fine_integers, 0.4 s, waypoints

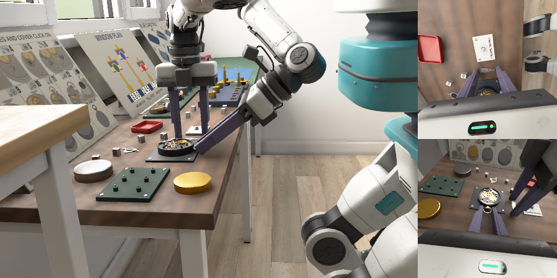R 432 61 19, 79 -6 -62, -7 -100 0, 24. L 470 -29 12, 0 0 -100, -100 7 0, 52. Base. Camera 337 804 272, 11 -95 -31, -99 -9 -6
43243,6084,1901,27947,-974,13624,2411,47034,-2851,1200,-21366,23030,1,5182,0,0,0

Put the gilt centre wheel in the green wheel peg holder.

43250,6084,1911,27969,-986,13625,1372,47291,-1933,4275,-21868,23185,-768,5182,0,0,1
